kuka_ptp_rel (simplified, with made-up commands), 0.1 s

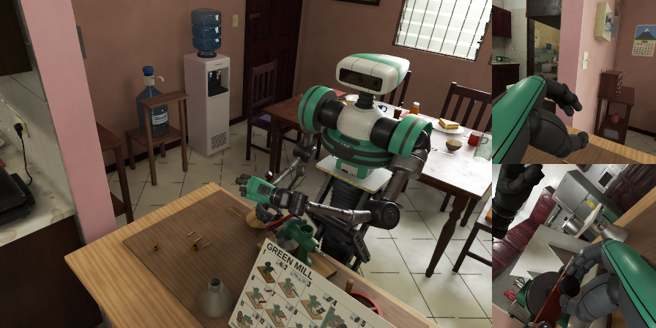R joints -19 13 -3 104 122 -41 -25, 396 -85 141, 16 99 6, 98 -17 13, 29, tips 15 25 124, 24 69 125, 6 69 125, -10 40 66, -22 39 60. L joints 48 8 -35 77 97 -53 -15, 516 -138 323, -28 -81 -52, -65 56 -52, 30, tips 15 -24 125, 23 -69 126, 6 -70 126, -10 -40 66, -21 -39 60. Torso joints 348. Base. Camera 1264 553 1026, -62 -58 -52, -70 71 4

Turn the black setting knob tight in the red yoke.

R: PTP_REL {A1 -0.22, A2 5.11, A3 -2.55, A4 2.60, A5 -2.35, A6 5.23, A7 10.44}
R: GRIP(26.0)
R: SET_thumb({thumb_x 0.4, thumb_y -1.8, thumb_z 0.0})
R: SET_index({index_x 0.0, index_y -1.1, index_z 0.0})
R: SET_middle({middle_x 0.5, middle_y 2.2, middle_z 0.1})
L: PTP_REL {A1 0.03, A2 -0.05, A3 -0.05, A4 -0.03, A5 -0.05, A6 0.04, A7 0.03}
L: GRIP(29.9)
